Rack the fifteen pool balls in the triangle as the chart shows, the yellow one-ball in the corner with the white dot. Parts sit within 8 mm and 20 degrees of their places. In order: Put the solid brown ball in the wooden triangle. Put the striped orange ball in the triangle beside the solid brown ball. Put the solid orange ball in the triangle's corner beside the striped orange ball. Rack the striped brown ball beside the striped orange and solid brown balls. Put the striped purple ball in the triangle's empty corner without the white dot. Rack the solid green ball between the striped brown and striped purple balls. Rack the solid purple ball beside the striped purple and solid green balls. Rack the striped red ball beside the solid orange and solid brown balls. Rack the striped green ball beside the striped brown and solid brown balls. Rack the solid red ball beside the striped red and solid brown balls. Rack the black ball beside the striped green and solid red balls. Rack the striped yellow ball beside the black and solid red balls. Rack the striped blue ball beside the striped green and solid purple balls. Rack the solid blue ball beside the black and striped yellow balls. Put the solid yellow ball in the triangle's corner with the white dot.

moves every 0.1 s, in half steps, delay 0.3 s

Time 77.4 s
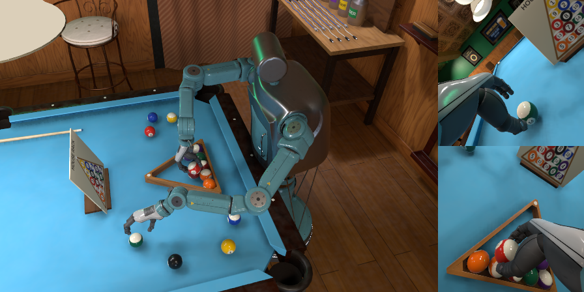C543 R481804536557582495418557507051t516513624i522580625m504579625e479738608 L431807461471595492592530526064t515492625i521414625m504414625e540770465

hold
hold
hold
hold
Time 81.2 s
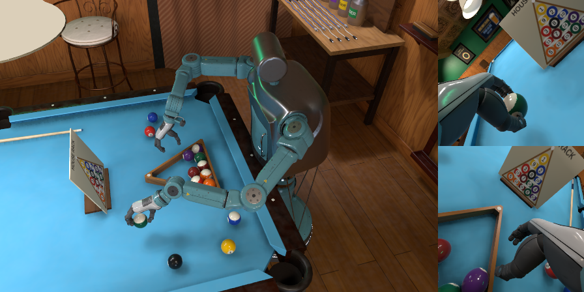C543 R448804577528596503409527470063t515508624i521586625m504585626e477744657 L433803474483598494596518522051t515488624i521421625m504422625e536767467

R444498592495478519500 L542498600506508471500e471492525
R444502592495478519500 L541500597504508470500
R444502589495480519500 L538496597503508471500
R447506586497484516500 L540498599505508473500
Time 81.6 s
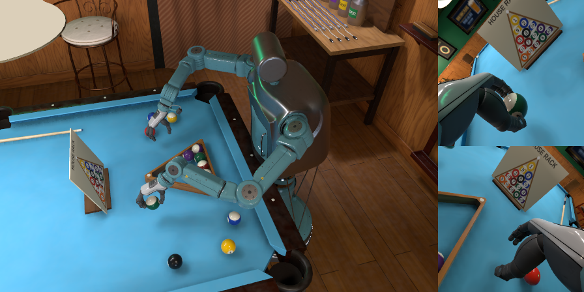C543 R435804596514599503412514455063t515508624i521586625m504585626e484744673 L443803495503600497599498517051t515488624i521421625m504422625e531766471

R454512571498490509500 L541498597505506473500
R464520553499494504500 L541498597505506473500
R480524530 L540498596505508473500
R494524510 L540500596505508473500
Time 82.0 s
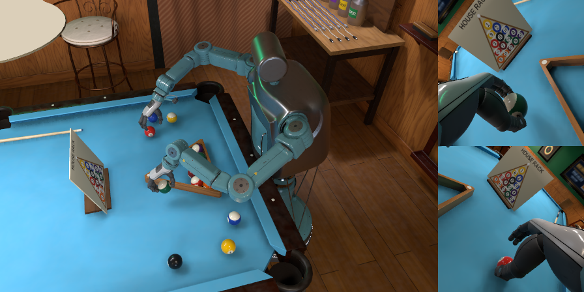C543 R423805615502600501417502444063t515508624i521586625m504585626e490745683 L453803515523597499597477511051t515488624i521421625m504422625e524765480

R500514500 L541500597503508471500e467484556
L540500599503508474500e465466549
L538500595504506477500e467458546
L539502590504504480500e474468546
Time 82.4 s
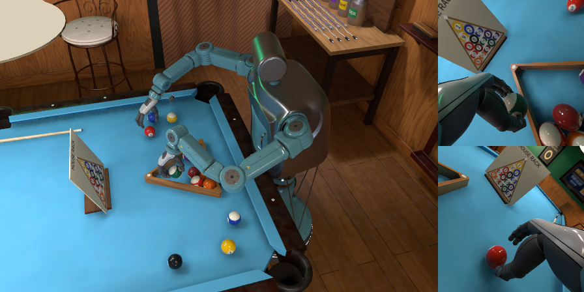C543 R420809620501600500419501442063t515508624i521586625m504585626e490747683 L462802536542591500591458505051t515488624i521421625m504422625e517764492

L534508575503502487500e484490544
L527516559502502494500e492508535
L516522534
L507520514
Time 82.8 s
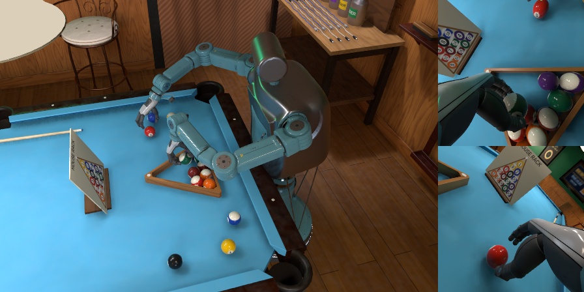C543 R420810620501600500418501442063t515508624i521586625m504585626e490747683 L471802556556583500583444501051t515488624i521421625m504422625e511758501

L500510503
hold
L498500499
hold
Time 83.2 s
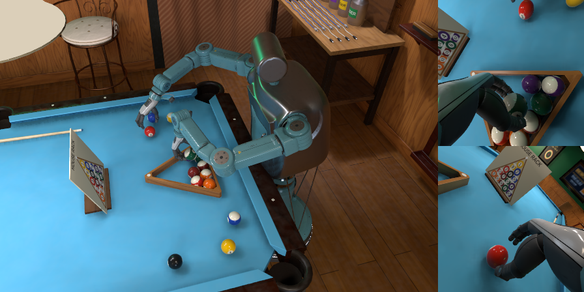C543 R420810620501600500418501442063t515508624i521586625m504585626e490747683 L474807562557582500582443500051t515488624i521421625m504422625e511761504

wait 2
R500510500 L500510500
R498520499499500502500e498504496 L500524500
R497534497e497506495 L500542500498500499500
R496540499 L499552502
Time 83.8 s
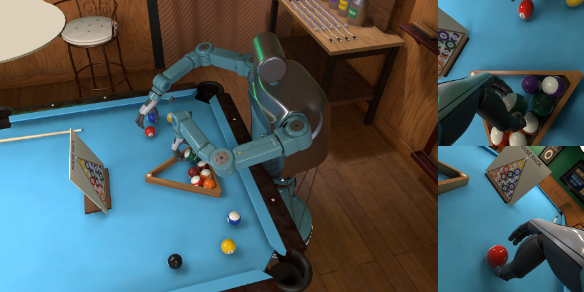C543 R420810620501600500418501442063t515508624i521586625m504585626e490747683 L474807562557582500582443500051t515488624i521421625m504422625e511761504

R498540499 L499550502
R500532500 L500538500
R501522498 L500526500
R500514500 L500516500
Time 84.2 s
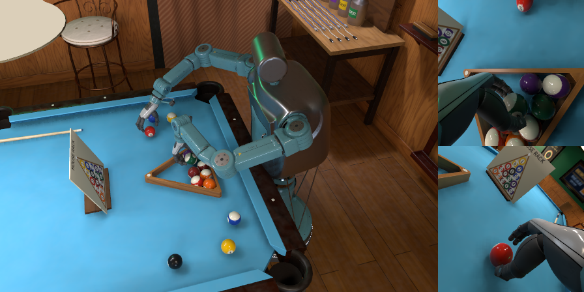C543 R419817620500600500418500442063t515508624i521586625m504585626e489750681 L474816562558582500582442500051t515488624i521421625m504422625e512766505

L500506500
hold
hold
R500500500t500506500i500495500m500495500 L500500500t500493499i499505499m501502499
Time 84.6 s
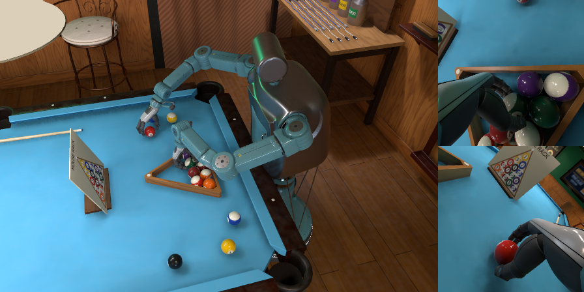C543 R419821620500600500418500442063t515508624i521586625m504585626e489751681 L474821562558582500582442500051t515488624i521421625m504422625e513768506

R500502500 Lt500501500i500501500m500501500
Ri500495500m500495500 Li500499500m500499500
Rt500504500i500495500m500495500 L500498500t500502500i500498500m500498500
Rt500499500i501500500m500498500 L497492500t500502500i500498500m500498500
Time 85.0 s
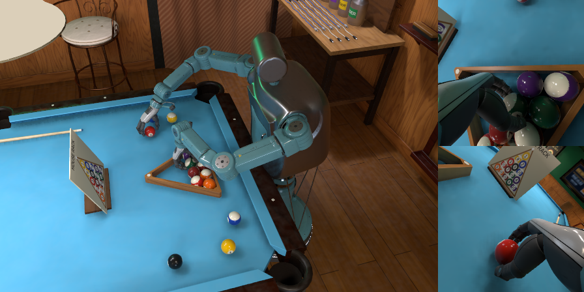C543 R419822620500600500418500442058t515510624i521583625m504583626e489751681 L474822562558582500582442500052t515488624i521421625m504422625e513768505

Rt500505500i500498500m500499499 L494482501t500502500i500497500m500497500
Rt500511499i500495500m500498499 L490466499t500504500i500495500m500494500
Rt501515498i500492499m500497499 L485452496t500502500i500496500
Rm500496499 L481440479500498503500
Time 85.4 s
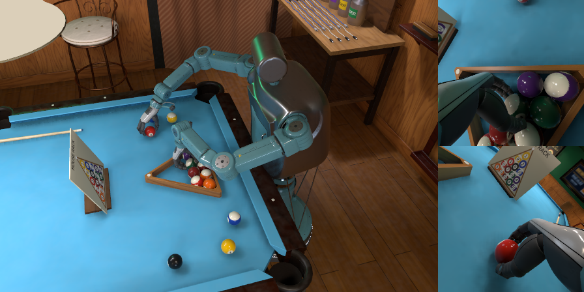C543 R419822620500600500418500442054t515511624i521581625m504580626e489751681 L474820562558582500582442500057t515490624i521419625m504420626e513767506

Rt501513498i500490499m500494499 L478434458499498504500
R500492500i499490499 L482448431499498507500e507468445
R500482500 L489468407499498510500
R500464500499498502500 L495486394499498510500
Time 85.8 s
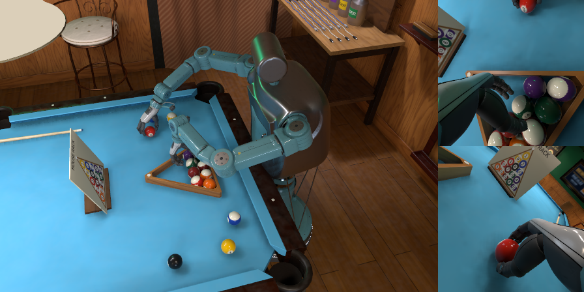C543 R419822620500600500418500442051t515514624i522580625m504580625e489751681 L470810559556583500583444501064t515493624i521414625m504414625e511761503

R503450497 L496496392499498510500
R511434483496492502500 L496498392499498510500
R521428465493486502500 L497498391498498512500
R534444447491478505500 L497498391498498512500
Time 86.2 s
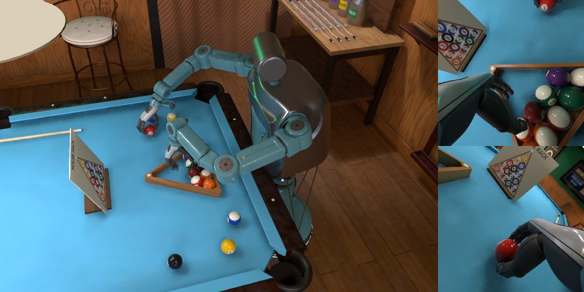C543 R419817620500600499419499442051t515513624i521580625m503579625e490749682 L467804539550586500586450502064t515493624i521414625m504414625e517759486

R545464431486470507500 L499498392500496513500e550492435
R553484421484468507500 L499498392500496513500e551490439
R552492419484468507500e494504492 L499498392498498512500e551492449
R554498417484468507500e490508487 L498498394499498510500e548494455
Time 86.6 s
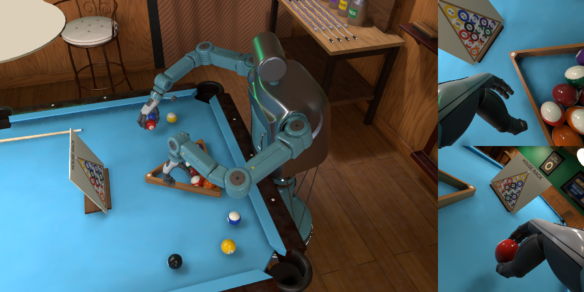C543 R424804611497600494427493432051t515513624i521580625m503579625e491746684 L466803516543590501590457504064t515493624i521414625m504414625e527758471

R552496419484468507500e489512483 L496498392499498510500e547494459
R554500420485468506500e487518478 L497498391498498512500e546494463
R551496417484466507500e485518472 L497498391500498513500e544494469
R552498419484466507500e484522469 L498498394500496513500e540494474
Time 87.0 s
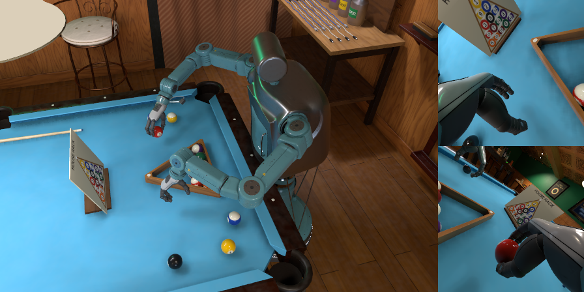C543 R436803593494598481446481418051t515513624i521580625m503579625e489748681 L466803494535594502594465506064t515493624i521414625m504414625e538757461

R552496419484468507500e483524465 L498500394498496512500e535494480
R552498419484468507500e484530460 L498500394498498512500e530494483
R551498417484468507500t500514498m501495499e485534456 L499498392498498512500
R551498417484468507500e486540452 L498500394499498510500
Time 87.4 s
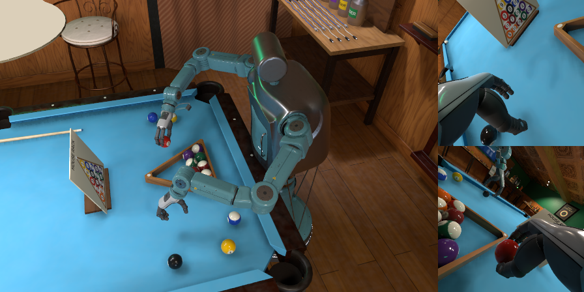C543 R447802575495595469468469410051t515513624i521580625m503579625e486753675 L465803471527596502596473508064t515493624i521414625m504414625e546755455

R550498419484468507500e487544447 L497502398499498510500
R551500420485470506500e491544443 L498510415
R550502422488474505500e493540440 L501516436
R542508434491482505500e494530445 L504520464
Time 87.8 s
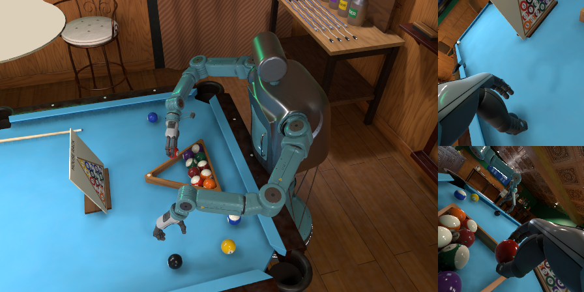C543 R458802557499590457491457410051t515513624i521579625m504579625e483761664 L464803448519598502598481509064t515493624i521414625m504414625e550755453

R532516449496490502500e496520458 L503520484
R517520470e499512473 L500512497
R507518488 L502504501
R501512498
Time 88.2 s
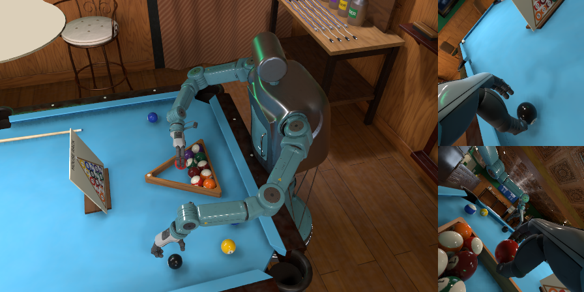C543 R467803542504587450508450414051t515513624i521579625m504579625e481768653 L464806436517598502598483510064t515493624i521414625m504414625e548755454

hold
hold
L500500500
R500500500 L500502500
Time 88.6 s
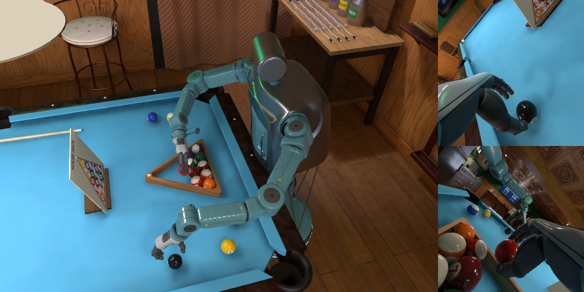C543 R469806539505587450508450414051t515513624i521579625m504579625e482769651 L464807436517598502598483510064t515493624i521414625m504414625e549755454

R500510500 L500512500
R500524500 L500524500
R498542499 L503540500
R498554499499502502500 L506548499
R500552500 L507548501
